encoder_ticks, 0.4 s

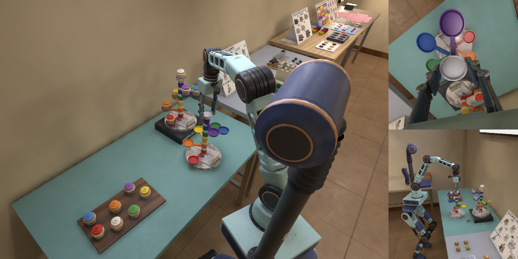R joints -19 25 -32 84 13 75 162, 542 -31 311, -1 0 -100, -7 100 0, 56. Torso joints 327. Base. Camera -244 498 996, 66 -39 -64, -48 -88 4
1829,2338,1687,3006,2201,2896,3892,56,327,0,0,2048

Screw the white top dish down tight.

1825,2336,1684,3009,2199,2891,3906,70,327,0,0,2048
